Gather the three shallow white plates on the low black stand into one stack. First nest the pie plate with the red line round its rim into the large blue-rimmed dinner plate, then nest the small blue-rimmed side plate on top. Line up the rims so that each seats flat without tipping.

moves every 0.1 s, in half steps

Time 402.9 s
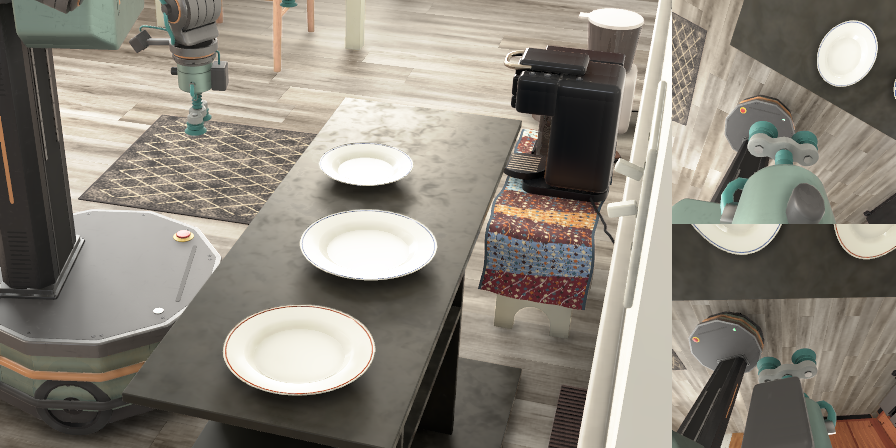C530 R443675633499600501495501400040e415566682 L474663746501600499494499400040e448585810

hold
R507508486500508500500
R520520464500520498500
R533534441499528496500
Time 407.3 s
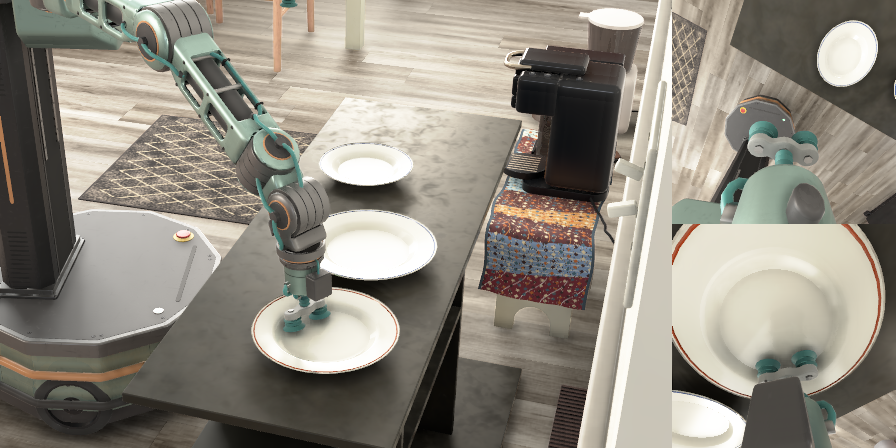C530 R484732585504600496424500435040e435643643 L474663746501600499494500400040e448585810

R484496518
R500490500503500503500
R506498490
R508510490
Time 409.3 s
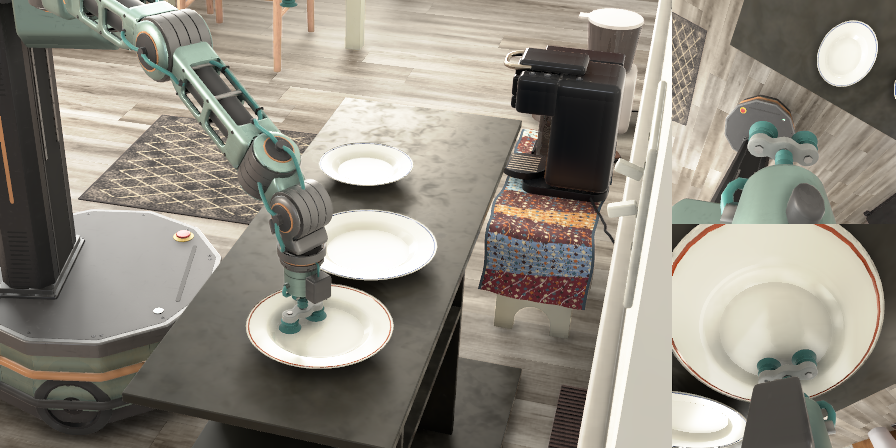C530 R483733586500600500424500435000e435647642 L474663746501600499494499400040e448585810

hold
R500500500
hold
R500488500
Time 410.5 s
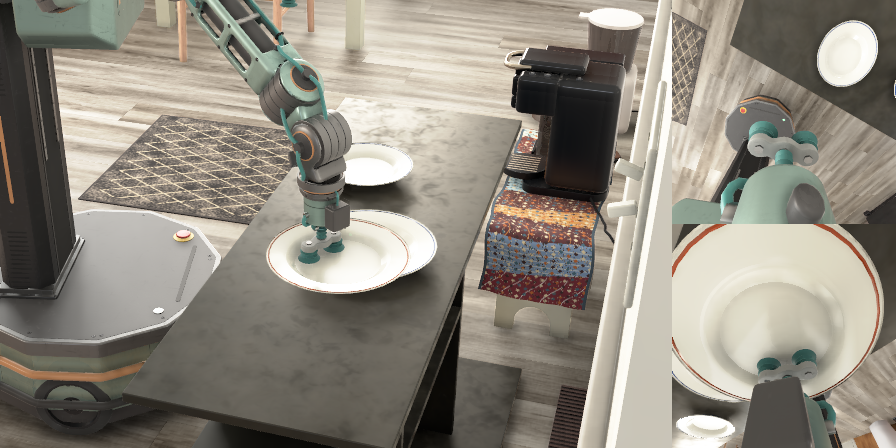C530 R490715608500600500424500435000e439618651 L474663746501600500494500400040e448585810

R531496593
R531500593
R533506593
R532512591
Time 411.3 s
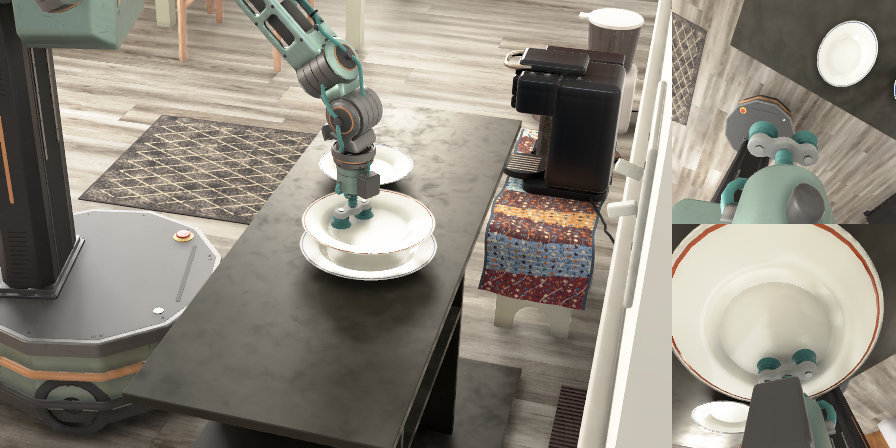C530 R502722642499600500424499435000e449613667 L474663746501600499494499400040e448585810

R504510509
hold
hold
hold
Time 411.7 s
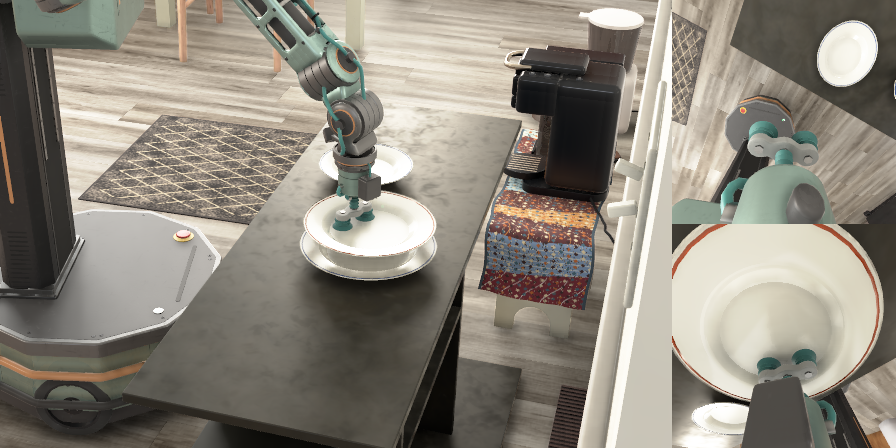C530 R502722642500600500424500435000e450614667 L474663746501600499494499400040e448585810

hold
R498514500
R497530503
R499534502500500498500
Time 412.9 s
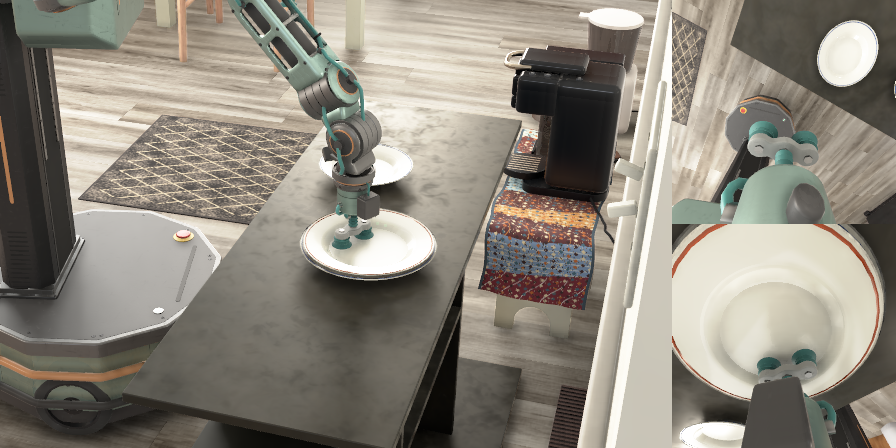C530 R502731642500600500424500435000e452621667 L474663746501600499494499400040e448585810

R500500500 L502500510
L501500512
R498496500 L499498515
R498492500 L499498515
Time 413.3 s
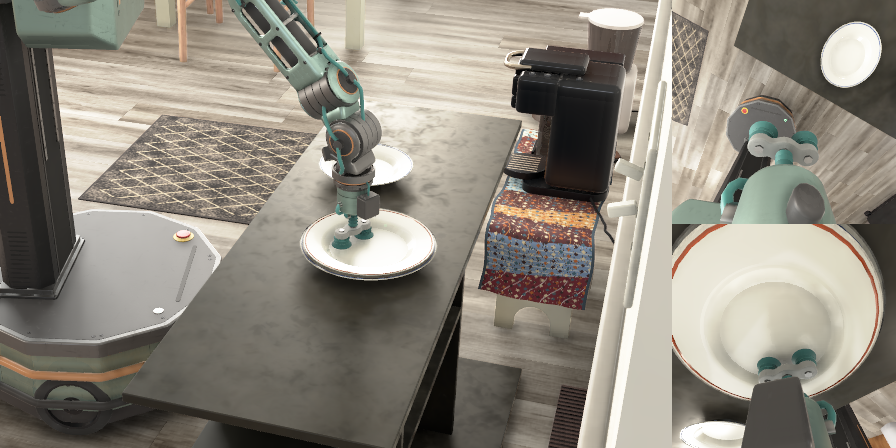C530 R502731643500600500424500435040e452621667 L474663749501600499494499400040e449584813

R500474502 L502500516
R502454508 L502500518
R504442532 L501500520
R504440559 L499500521
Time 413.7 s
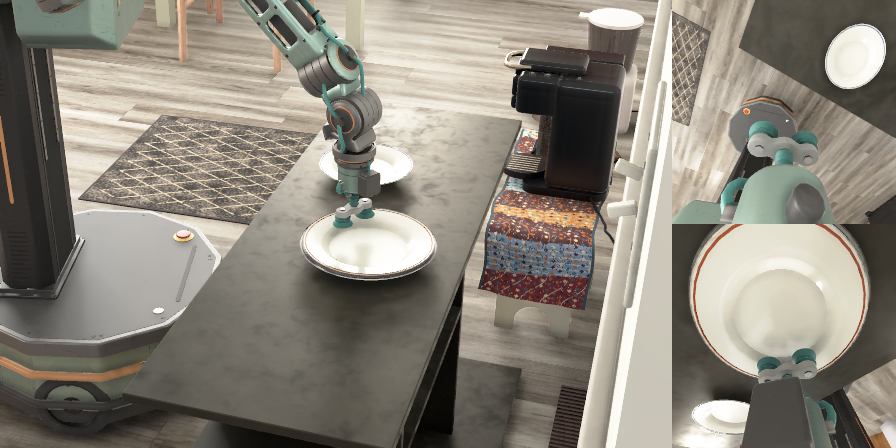C530 R502721647500600500424500435040e450613668 L474663753501600499494499400040e449584816

R507454581 L499500523
R510472592 L501500522
R511486596 L503498520
R512494600 L500500518
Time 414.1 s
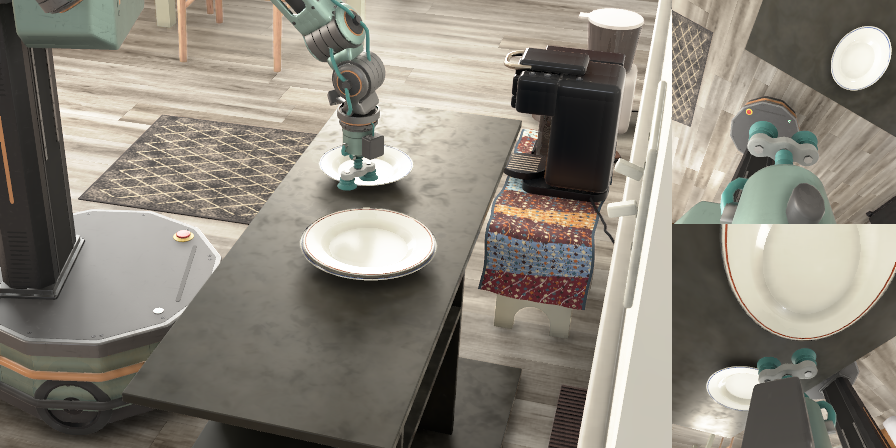C530 R504716667500600499424500435040e451604677 L475663757501600499494499400040e449583821

R512498600 L500500516
R510500601 L500500516
R510506601 L501500514
R509510599502500500500 L501500514
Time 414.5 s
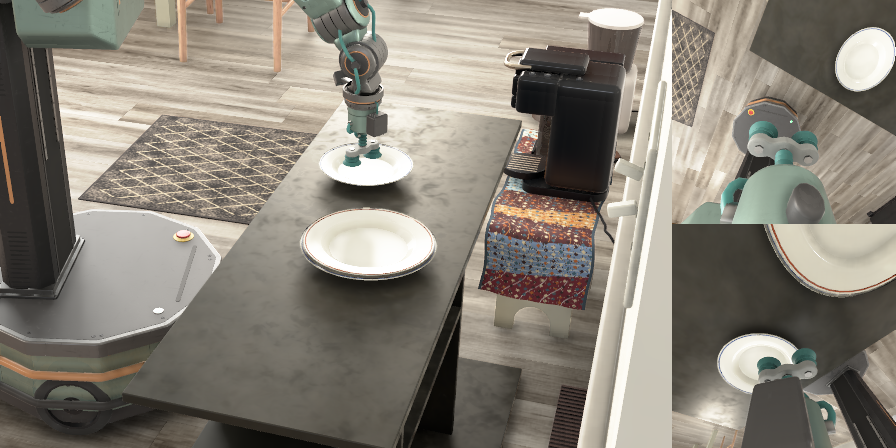C530 R507716689500600499424500435040e454603688 L475663761501600499494499400040e450583824

R511516596 L501500512
R509520588 L500500510
R506526567 L500500508
R504528542 L500500508
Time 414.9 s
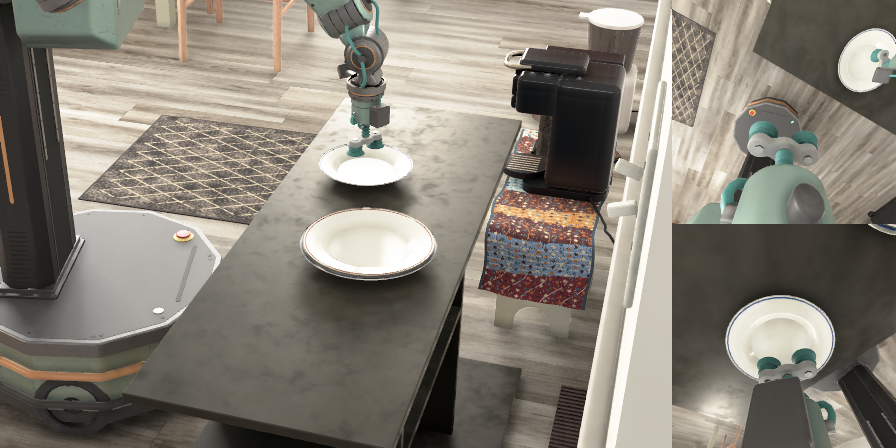C530 R508721706500600500424500435040e458606697 L475663763501600499494499400040e450582826

R503518522
hold
hold
hold
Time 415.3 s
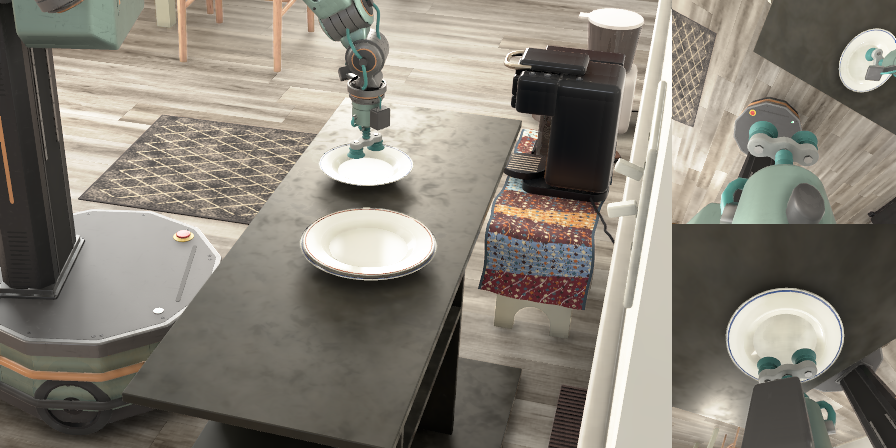C530 R508722707500600500424500435040e459608699 L475663763501600499494499400040e450582827

hold
R500518498500500500460
R499534496
R501540498
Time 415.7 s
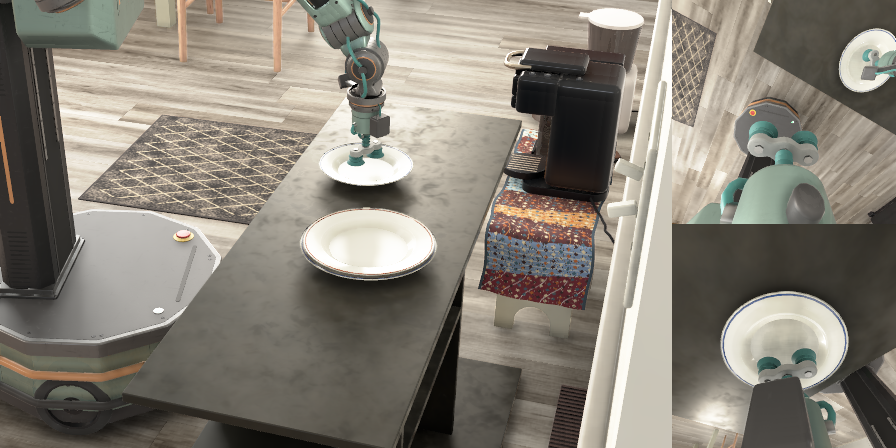C530 R508727707500600500424500435000e460611699 L475663763501600499494499400040e450582827

R502534500
R500526500
R500518500
R500510500
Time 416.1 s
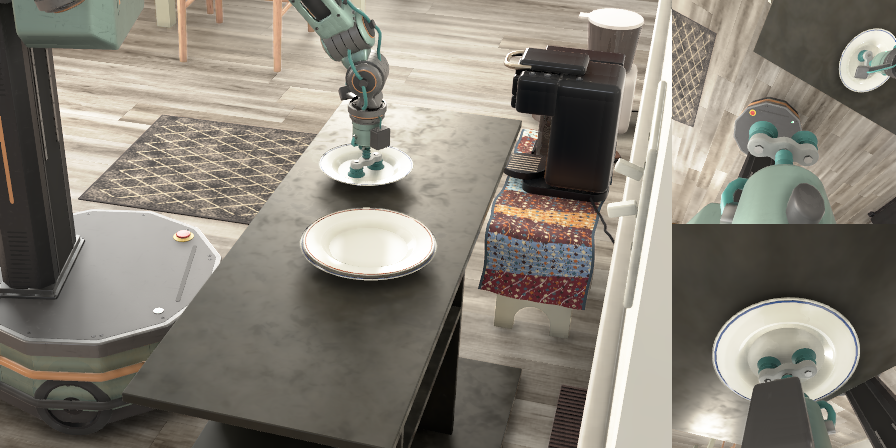C530 R509732707500600500424500435000e462616699 L475663763501600499494499400040e450582827

hold
hold
R500482498
R498456492
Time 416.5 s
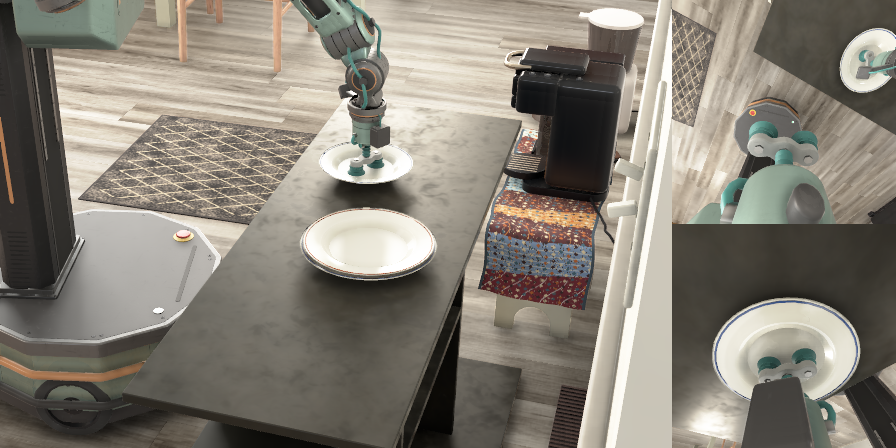C530 R509730706500600500424500435000e461615699 L475664763500600499494499400040e450582827

R499432471
R498422447
R499436420
R499460402
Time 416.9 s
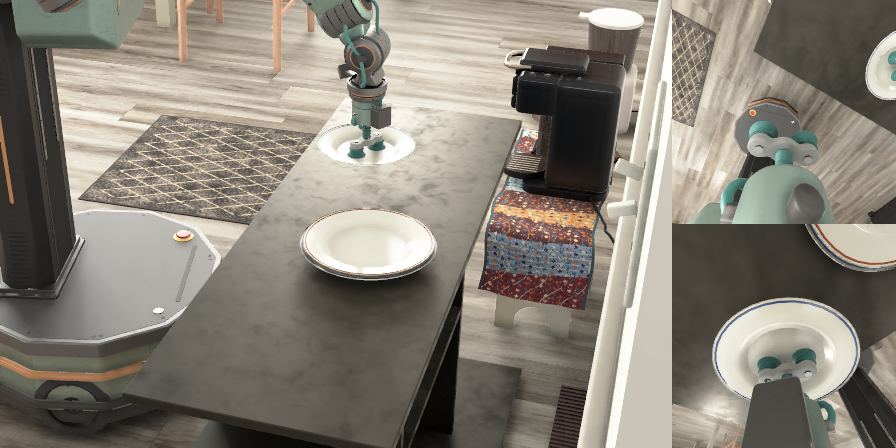C530 R508716693500600500424501435000e456604693 L475663763501600499494499400040e450582827

R501478393
R500488389
R500494389
R498500389
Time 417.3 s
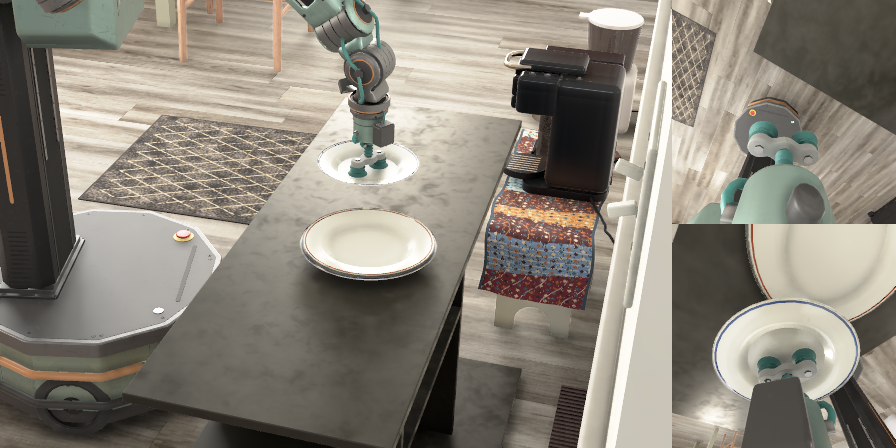C530 R508714669500600501424500435000e453605681 L475663763501600499494499400040e450582827

R498504389
R501508391
R501512393
R499518400
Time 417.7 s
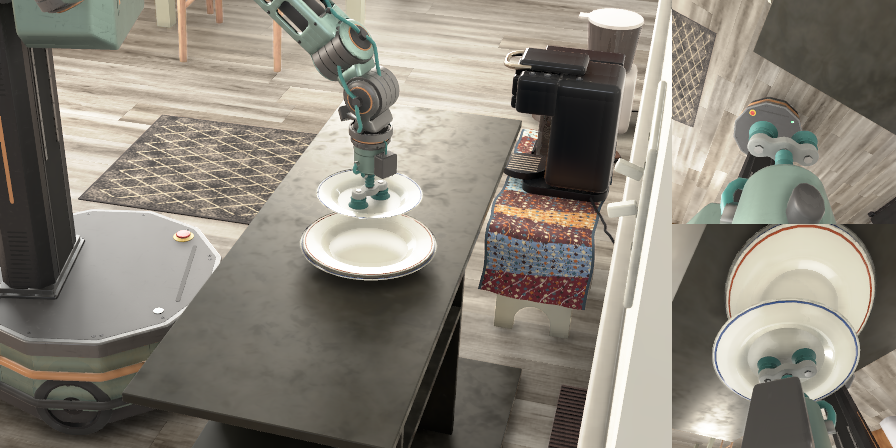C530 R508716648500600501424500435000e451612671 L475663763501600499494499400040e450582827

R499524420
R500528447
R500518475
R501504494
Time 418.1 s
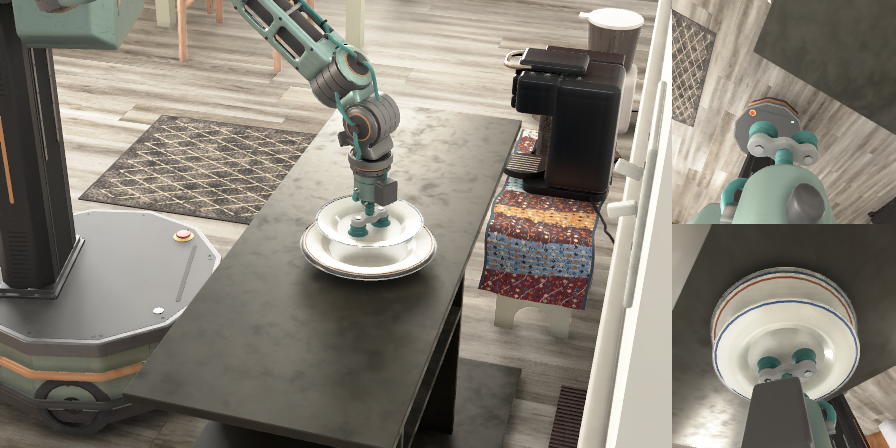C530 R508721635500600501424500435000e451620666 L475664763501600499494499400040e450582827

hold
hold
hold
hold
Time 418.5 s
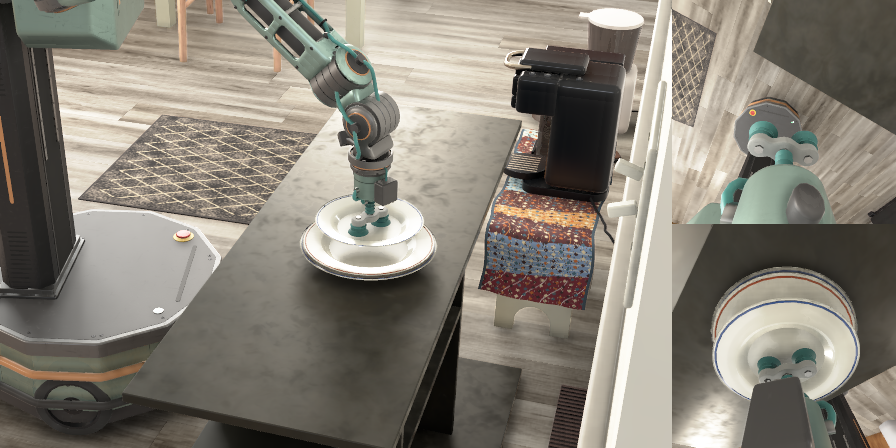C530 R508721636500600500424500435000e451620666 L475663763501600499494499400040e450582827

R498514500
R499530502
R500536502
R500532500
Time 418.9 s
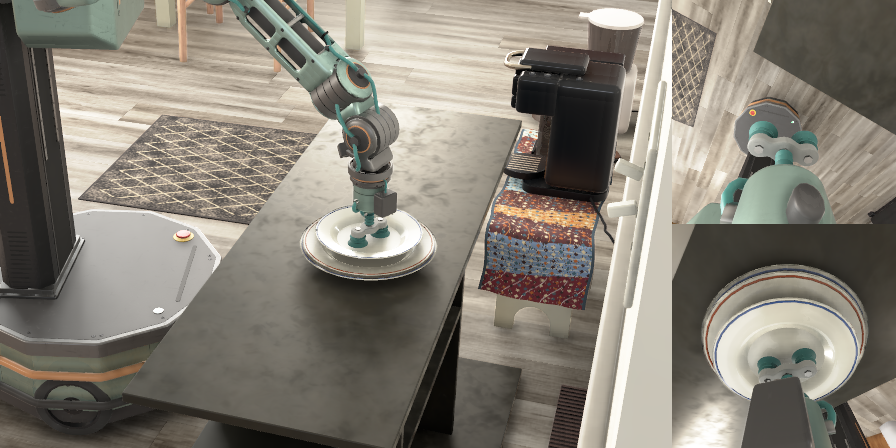C530 R508726636500600500424500435000e452624666 L475663763501600499494499400040e450582827

R500522498
R498514500
hold
R500502500
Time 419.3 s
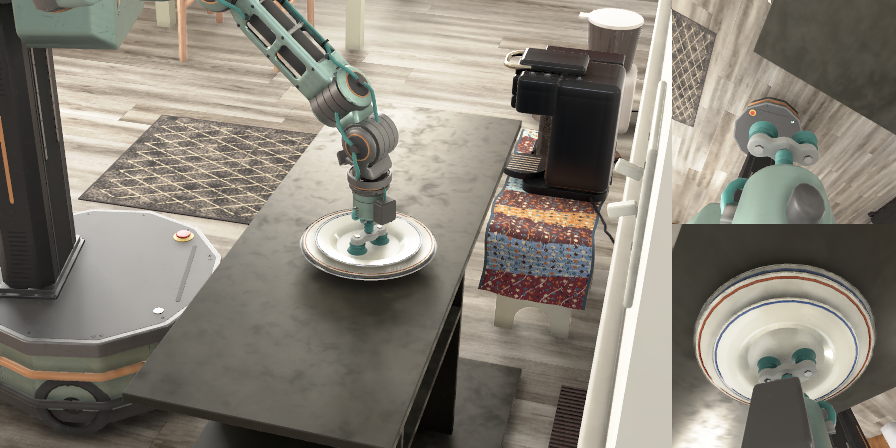C530 R508730636500600500424500435000e452627665 L475663763501600499494499400040e450582827

hold
hold
R500504500500500500530
R500502500
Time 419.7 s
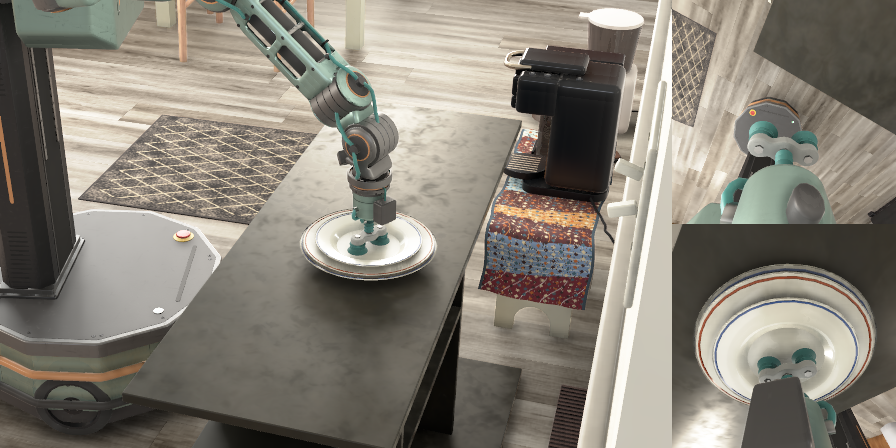C530 R508730636500600500424500435000e452627665 L475663763501600499494499400040e450582827

hold
hold
hold
hold
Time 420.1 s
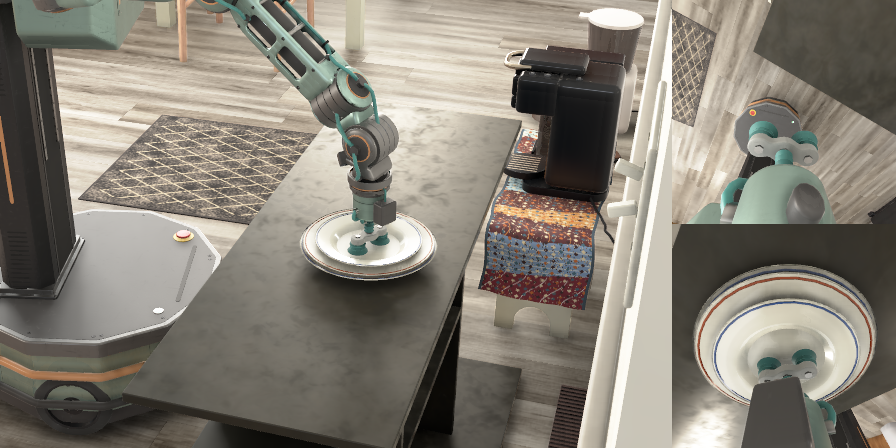C530 R508730636500600500424500435040e452627665 L475663763501600499494499400040e450582827

hold
R500498500
hold
R500496500
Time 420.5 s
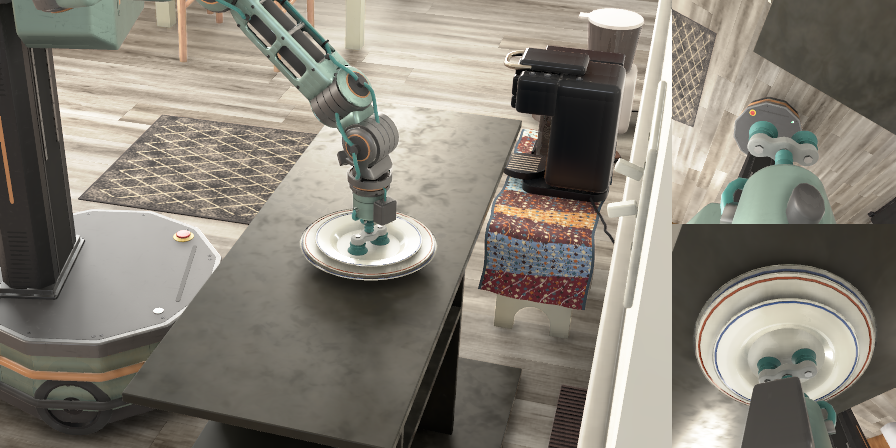C530 R508730636500600500424500435040e452627665 L475663763501600499494499400040e450582827

R498484500
R498462500
R493438504
R485418508
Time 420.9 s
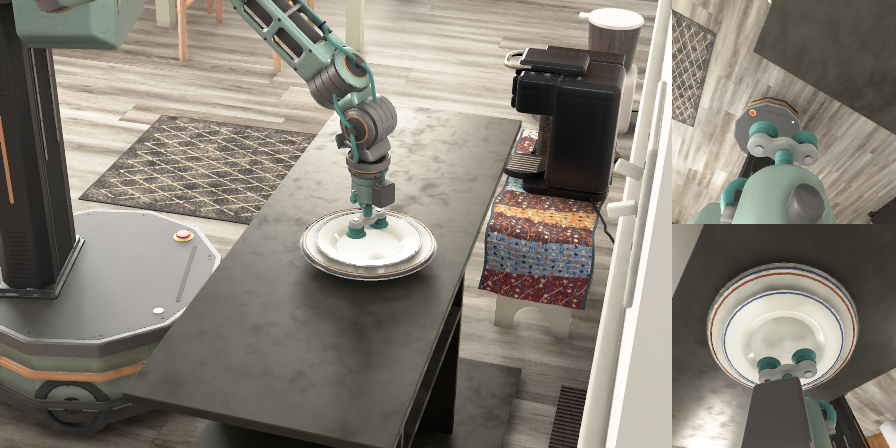C530 R507720636500600500424501435040e451620666 L475664763501600499494500400040e450582827

R477412514
R465414519
R460430522
R460450522
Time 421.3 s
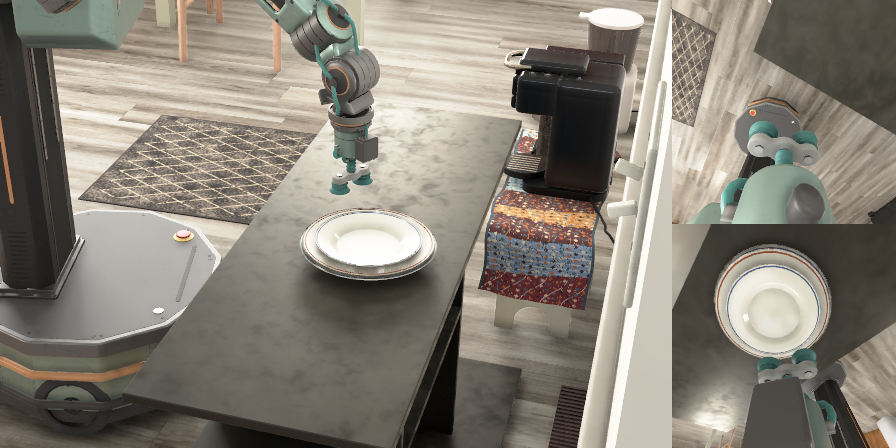C530 R500703641501600500424501435040e444602667 L475663763501600499494499400040e450582827

R471472515
hold
hold
hold
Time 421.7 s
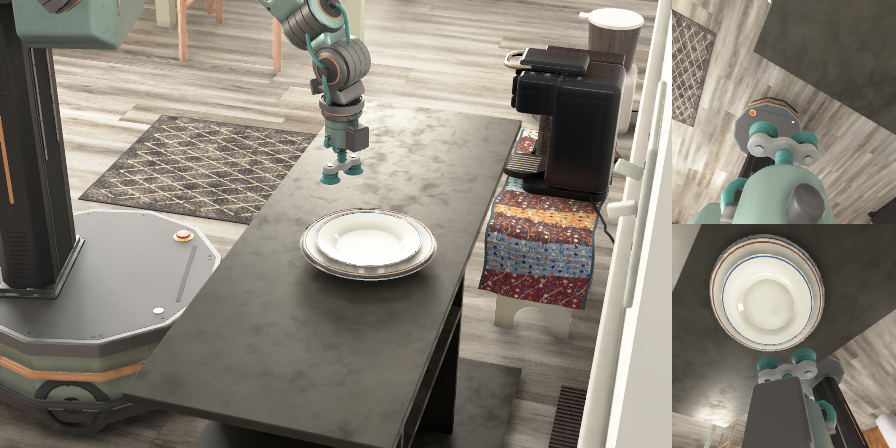C530 R497701642500600500424501435040e441597668 L475664763501600499494499400040e450582827

R500500502
hold
R500498502
R500498502
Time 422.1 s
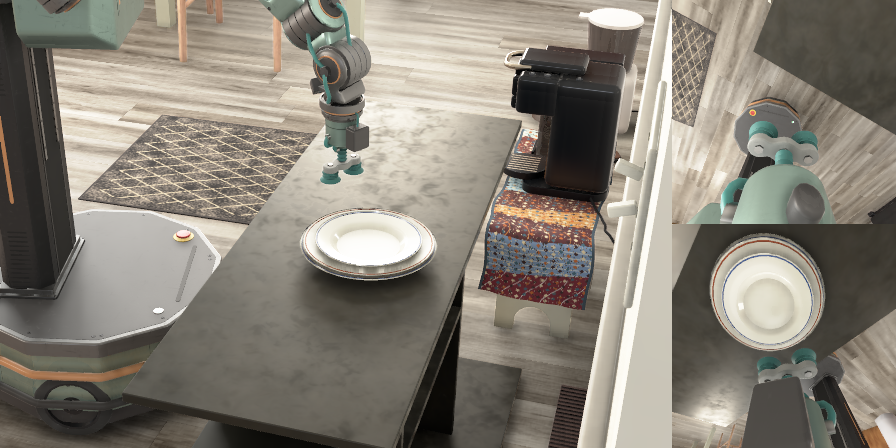C530 R497701642500600501424501435040e441597668 L475663763501600499494499400040e450582827

hold
hold
hold
hold
